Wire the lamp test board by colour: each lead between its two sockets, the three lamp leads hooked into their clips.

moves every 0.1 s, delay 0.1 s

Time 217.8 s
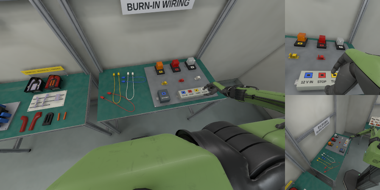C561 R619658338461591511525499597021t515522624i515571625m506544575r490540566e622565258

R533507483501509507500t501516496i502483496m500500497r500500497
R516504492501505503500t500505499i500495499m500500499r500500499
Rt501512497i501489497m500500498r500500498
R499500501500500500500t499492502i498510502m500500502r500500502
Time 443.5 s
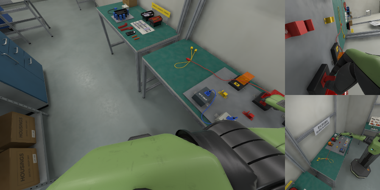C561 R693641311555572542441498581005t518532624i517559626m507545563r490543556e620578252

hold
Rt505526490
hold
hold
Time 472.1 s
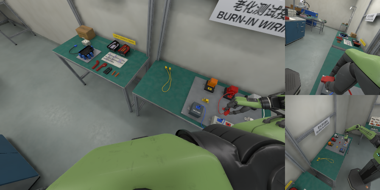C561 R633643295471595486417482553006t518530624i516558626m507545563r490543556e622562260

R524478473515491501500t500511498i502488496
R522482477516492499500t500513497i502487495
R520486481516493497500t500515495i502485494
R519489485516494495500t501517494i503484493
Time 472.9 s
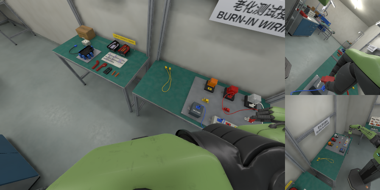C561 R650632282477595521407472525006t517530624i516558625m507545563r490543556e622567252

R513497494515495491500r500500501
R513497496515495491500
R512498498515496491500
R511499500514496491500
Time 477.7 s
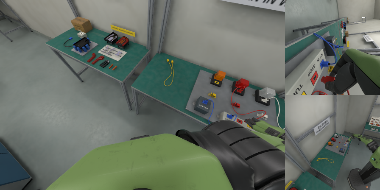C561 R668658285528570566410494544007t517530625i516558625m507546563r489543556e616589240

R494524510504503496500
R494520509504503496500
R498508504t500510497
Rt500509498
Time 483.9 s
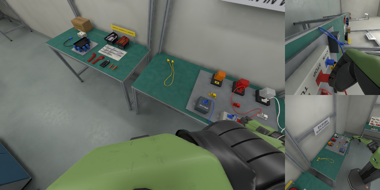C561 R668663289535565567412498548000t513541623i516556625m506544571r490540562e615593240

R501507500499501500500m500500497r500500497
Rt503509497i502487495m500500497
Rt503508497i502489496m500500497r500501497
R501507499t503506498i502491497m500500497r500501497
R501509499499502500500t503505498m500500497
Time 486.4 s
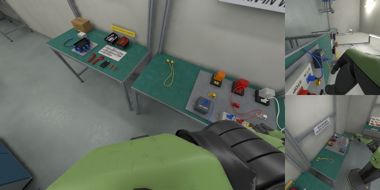C561 R660646275511563577407479530018t515524624i515570625m507543573r490540566e615592241

hold
R500500501
hold
hold
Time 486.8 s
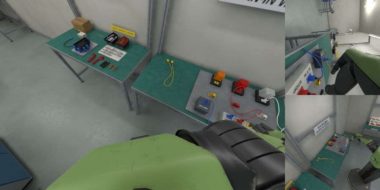C561 R660646275511563577407479530018t515524624i515570625m507543574r490540566e615592241

hold
R504497513497504506500
R507494525494508511500
R510491530492511513500
R511491527493511513500
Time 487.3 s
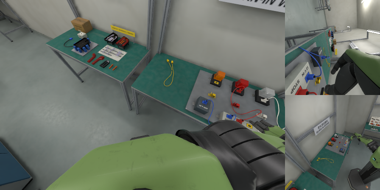C561 R662645281510568573412472538018t515524624i515570625m507543574r490540566e616590244

R511489524494512513500
R510489522495513513500
R511488522495513512500
R510490520495513512500
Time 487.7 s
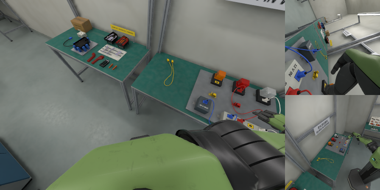C561 R667640291509576565426461555018t515524624i515570625m507543574r490540566e617587249

R510492518496513513500
R511493517496513513500
R510495516497513512500
R510496515497514512500
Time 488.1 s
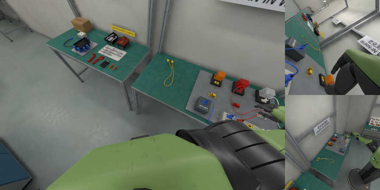C561 R670637297507580559443455568018t515524624i515570625m507543574r490540566e617585251

R510496514497515512500
R509498513497514512500
R510500513498514512500
R511500514498514512500
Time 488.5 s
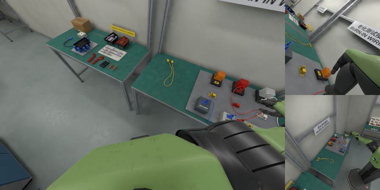C561 R675636304503584554469450581018t515524624i515570625m507543574r490540566e617585254

R511501513498514512500
R511501513498514511500
R511502512498515511500
R511502512498515511500
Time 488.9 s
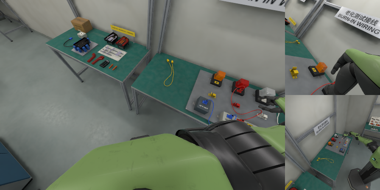C561 R679636309499586551495449586018t515524624i515570625m507543574r490540566e617584255

R511503512498515511500
R511504513499515511500
R510505512499515511500
R510505512499515511500
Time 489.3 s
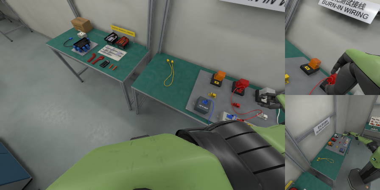C561 R683638314496587550521452585018t515524624i515570625m507543574r490540566e617584255

R510505512499515510500
R509505511499514510500
R506503507499509506500
R503501503500504502500
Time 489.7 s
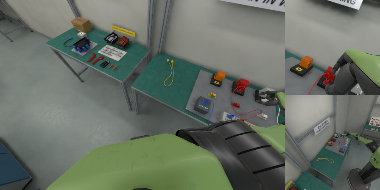C561 R686640318493587550543458580018t515524624i515570625m507543574r490540566e618583255

hold
hold
B500500501
B503500507
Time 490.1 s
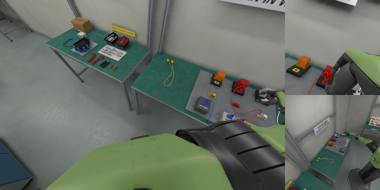C561 R687640319494587550546458578018t515524624i515570625m507543574r490540566e618583255

B508500518
R499500502 B514500533
R498500504 B520501546
R498500504 B525501558
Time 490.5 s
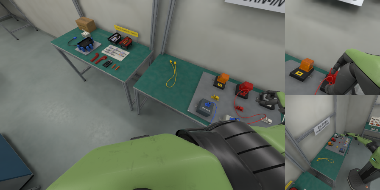C561 R687640319494586550546458578018t515524624i515570625m507543574r490540566e616583259

R498500503 B529502567
B531502574
R498499501 B533502578
R499499501 B535503579
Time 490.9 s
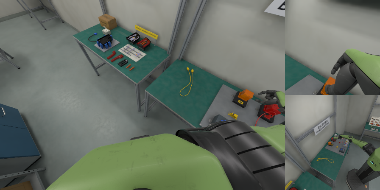C561 R687640319493586550546458578018t515524624i515570625m507543574r490540566e616583260

B535503580
B534503577
B531502570
B527502562
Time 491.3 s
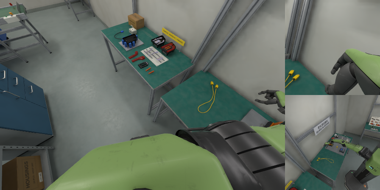C561 R687640319493587550546459579018t515524624i515570625m507543574r490540566e616583258

R500499497 B523501553
R500499497 B518501542
B513501529
R500499498 B507501516
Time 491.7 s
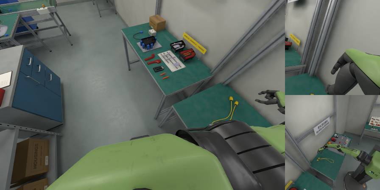C561 R687640319494587549546459579018t515524624i515570625m507543574r490540566e617583256

R501499496
hold
hold
hold
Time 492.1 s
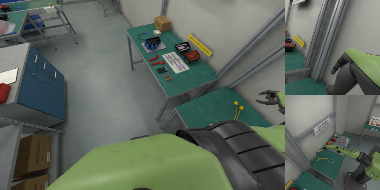C561 R687640319494587550546458578018t515524624i515570625m507543574r490540566e618583255

hold
B500500500
R500505499e500506500
R500514499e500514500
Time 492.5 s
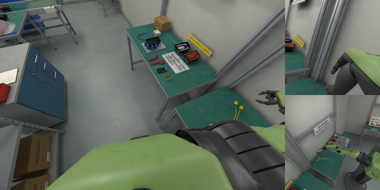C561 R687640319494587550546458578018t515524624i515570625m507543574r490540566e618584255

R500523500e500522500
R500526501e500525500
R500525501e500524500
R500520500e500521500
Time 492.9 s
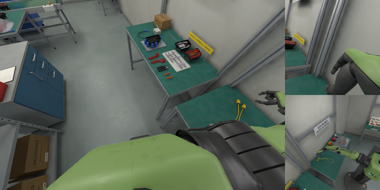C561 R687641319494587550546458578018t515524624i515570625m507543574r490540566e617585255

R500512500e500514500
hold
hold
hold
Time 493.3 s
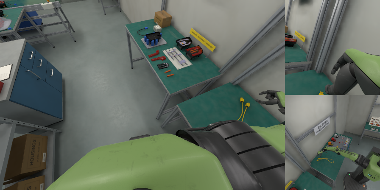C561 R687640319493586550546458578018t515524624i515570625m507543574r490540566e618583255

R504501505500507503500
R509503512500514507500
R510503515500517509500
R509503515500518508500
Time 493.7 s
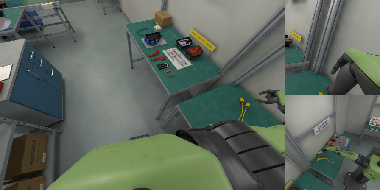C561 R689641321494586550555461574018t515524624i515570625m507543574r490540566e618583255

R508503514500518507500
R506504513500518507500
R504504512501518506500
R503503511502519506500
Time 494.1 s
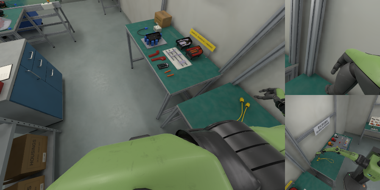C561 R692642327498586552578469555018t515524624i515570625m507543574r490540566e619580254

R502502510503519505500
R500502508503519504500
R498502505504519503500
R497502503504518502500
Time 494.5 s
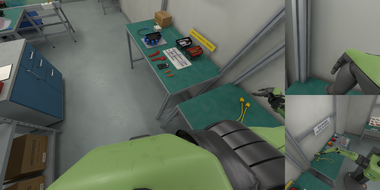C561 R693643331506583555591473531018t515524624i515570625m507543574r490540566e620577253

R495502500505518501500
R493504497506518501500
R490506493507519501500
R488509488507518501500
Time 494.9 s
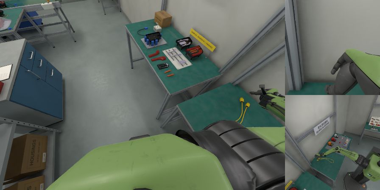C561 R691644331519579558596474504018t515524624i515570625m507543574r490540566e620575252

R483514484507518501500
R480520481507518502500
R480524477507517503500
R483525476506516504500
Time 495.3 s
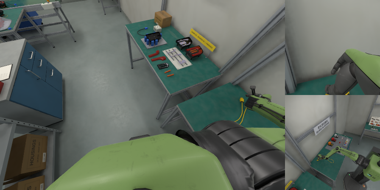C561 R685651325533574559594477476018t515524624i515570625m507543574r490540566e620579249

R487522482506513504500
R490519491506510505500
R495514497506506505500
R498511498505504504500
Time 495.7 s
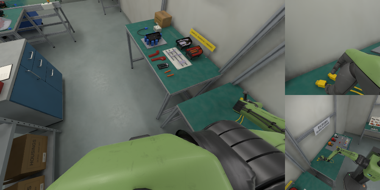C561 R680659319538571559590486459018t515524624i515570625m507543574r490540566e617587246

hold
R500502499
hold
R500500500500500500500
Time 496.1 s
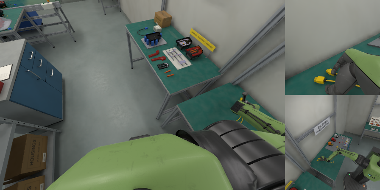C561 R680661318538570561589490456018t515524624i515570625m507543574r490540566e617588245

R501498503t500504500i500496500
R507491515501498499500
R514485527501496499500t500504500i500496500
R520489530501496500500t500504499i500496499
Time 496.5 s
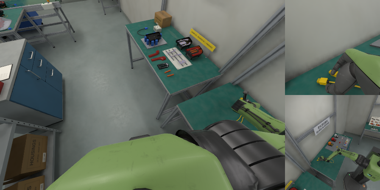C561 R683658324537569563590490459013t515527624i515567625m507543574r490540566e616590249

R521499523500497501500t500501500i500498500
R516513510499498503500t500504499i500495499r500500499
R510524498499498504500t501510497i502489497m500500497r500500497
R503526492499498504500t500501500i500498500m499500500r500499500
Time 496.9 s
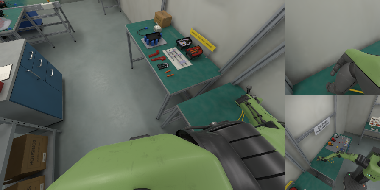C561 R690662329532571563592493462005t515532623i516561624m507543574r490540565e610598257

R499521492499499503500t500496501i499504501r500500501
R497511495499500502500
R498505497t499496501i499505501m500500501
hold
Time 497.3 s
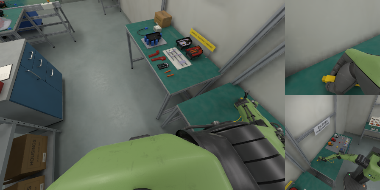C561 R689668327529572563593495463009t516530624i515564625m506543574r490540566e608601258

Ri500501500
Rt498503501i500496500
Rt498504500i500495500
Rt499504500
Rt499506500i501495500
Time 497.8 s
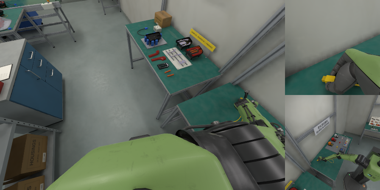C561 R689668327529572563593495463008t516530625i515563626m506543574r490540566e608601258

Rt499505499i501496499
Rt500512496i502489496m500500497r500500498
R501501500t500518493i503483493r500500497
Rt500519493i502482493m500500497
Ri502483494m500500497r500500497
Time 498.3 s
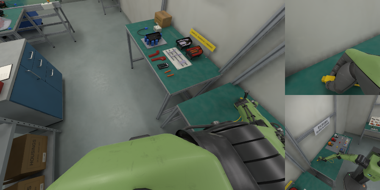C561 R689668327529572563593495463004t517532624i516560625m506544572r490540564e608601258

Ri503483494m500500497r500500497
Rm500500497
Rm500500497r500500497
hold
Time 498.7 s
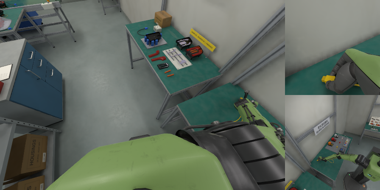C561 R689668327529572563593495463004t517533624i516560625m506544569r490540561e608601258

R500499500m500500497r500501497
R501493500500498499500
R501485500499496497500m500500497r500501498
R502476500497492495500t501513496i501488495m500500497r500501498
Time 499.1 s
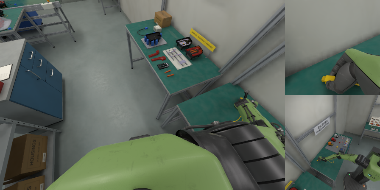C561 R689667327529572563593495463004t516533624i516560625m506544566r490541558e609600257

R502472501495489493500t501508498i500492497m500501498
R504471501494487493500r500501499
R505473502493486493500r500501500
R504476505492485494500i501492498
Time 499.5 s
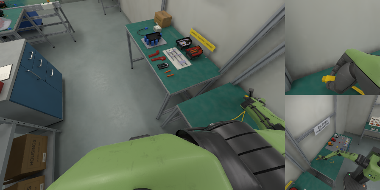C561 R690656327526574562596483480005t516532624i515561625m506545563r490542556e617587251

R502479509492484495500
R501482510492484495500
R501484510492484495500
R501485510492484496500
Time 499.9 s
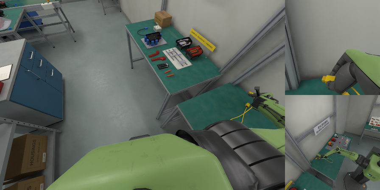C561 R691648331518579558597475504005t516532624i515561625m506545563r490543556e620579252

R500485510493484496500
R500485510494484496500
R500486509494484495500
R499485508494484495500
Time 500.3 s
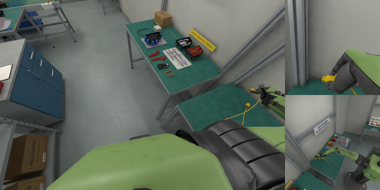C561 R691642334510584553592471528005t516532624i515561625m506545563r490543556e621574254

R498484507494484495500
R498483506494483495500
R498482506495483495500
R499481505495484494500
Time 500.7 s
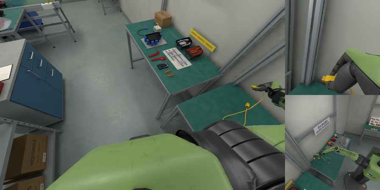C561 R690636337505588547580468551005t516532624i515561625m506545563r490543556e621571256

R500480504496484494500
R500478503496484494500
R499476502496483493500
R500474501496483493500
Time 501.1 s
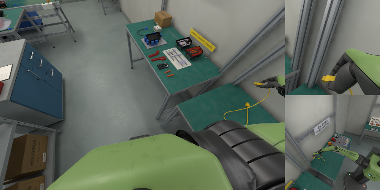C561 R689628338502590543563466570005t516532624i515561625m506545563r490543556e621567259

R500473500496484493500
R500471499496485492500
R500471499497486491500
R499481498498491494500
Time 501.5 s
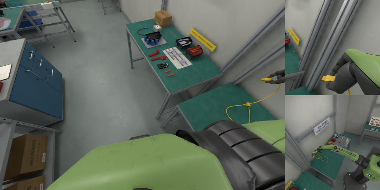C561 R690616338503592538542464584005t516532624i515561625m506545563r490543556e621562262

Rt502508498
hold
hold
hold
